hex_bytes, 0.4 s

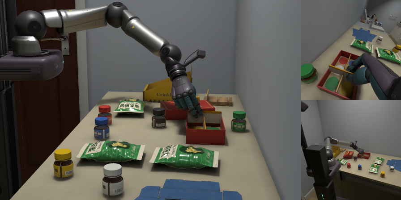R 159 388 1382, 42 91 -9, -12 -4 -99, 0, tips 16 37 124, 25 51 126, 6 51 125, -11 43 56, -22 42 51. Base. Camera 458, 0 24 97, 100 0 0

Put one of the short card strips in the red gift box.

79B7F78DF800800800FFF800800800800800800800800800800800800800800800800800800
